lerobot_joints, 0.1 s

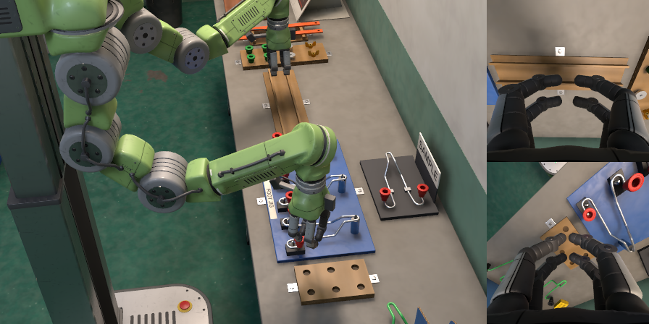R joints 9 -12 48 79 116 152 53, 461 -253 127, 0 0 -100, 58 81 0, 3, tips 18 -10 147, 18 9 146, -18 9 146, -18 -10 146. L joints 29 17 20 74 125 142 5, 498 429 108, 0 0 -100, 1 100 0, 16, tips 19 16 130, 18 -16 131, -18 -16 131, -18 16 131. Torso joints 781. Base. Camera 261 -1222 1179, 5 76 -65, 99 -11 -4
{"right_j1.pos": 8.5, "right_j2.pos": -12.4, "right_j3.pos": 47.8, "right_j4.pos": 78.9, "right_j5.pos": 116.4, "right_j6.pos": 152.3, "right_j7.pos": 53.3, "right_grip.pos": 2, "right_thumb_x.pos": 18.4, "right_thumb_y.pos": -9.5, "right_thumb_z.pos": 146.7, "right_index_x.pos": 18.4, "right_index_y.pos": 9.1, "right_index_z.pos": 146.2, "right_middle_x.pos": -18.4, "right_middle_y.pos": 9.4, "right_middle_z.pos": 146.1, "right_ring_x.pos": -18.4, "right_ring_y.pos": -9.6, "right_ring_z.pos": 146.1, "left_j1.pos": 29.0, "left_j2.pos": 16.5, "left_j3.pos": 19.8, "left_j4.pos": 73.6, "left_j5.pos": 124.6, "left_j6.pos": 141.9, "left_j7.pos": 5.0, "left_grip.pos": 13, "left_thumb_x.pos": 18.7, "left_thumb_y.pos": 16.0, "left_thumb_z.pos": 130.5, "left_index_x.pos": 18.4, "left_index_y.pos": -15.9, "left_index_z.pos": 131.0, "left_middle_x.pos": -18.4, "left_middle_y.pos": -16.4, "left_middle_z.pos": 130.7, "left_ring_x.pos": -18.4, "left_ring_y.pos": 15.8, "left_ring_z.pos": 130.7, "t1.pos": 780.5, "forward.pos": 0.0, "left.pos": 0.0, "turn_left.pos": 0.0}

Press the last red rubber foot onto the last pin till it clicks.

{"right_j1.pos": 11.7, "right_j2.pos": -12.6, "right_j3.pos": 48.9, "right_j4.pos": 78.0, "right_j5.pos": 116.3, "right_j6.pos": 152.3, "right_j7.pos": 50.1, "right_grip.pos": 14, "right_thumb_x.pos": 18.4, "right_thumb_y.pos": -19.6, "right_thumb_z.pos": 146.7, "right_index_x.pos": 18.4, "right_index_y.pos": 19.2, "right_index_z.pos": 146.8, "right_middle_x.pos": -18.4, "right_middle_y.pos": 19.5, "right_middle_z.pos": 146.7, "right_ring_x.pos": -18.4, "right_ring_y.pos": -19.2, "right_ring_z.pos": 146.7, "left_j1.pos": 29.0, "left_j2.pos": 16.6, "left_j3.pos": 19.7, "left_j4.pos": 73.6, "left_j5.pos": 124.7, "left_j6.pos": 141.8, "left_j7.pos": 5.1, "left_grip.pos": 13, "left_thumb_x.pos": 18.7, "left_thumb_y.pos": 16.5, "left_thumb_z.pos": 130.4, "left_index_x.pos": 18.4, "left_index_y.pos": -15.6, "left_index_z.pos": 130.8, "left_middle_x.pos": -18.4, "left_middle_y.pos": -16.2, "left_middle_z.pos": 130.5, "left_ring_x.pos": -18.4, "left_ring_y.pos": 16.1, "left_ring_z.pos": 130.9, "t1.pos": 780.5, "forward.pos": 0.0, "left.pos": 0.0, "turn_left.pos": 0.0}
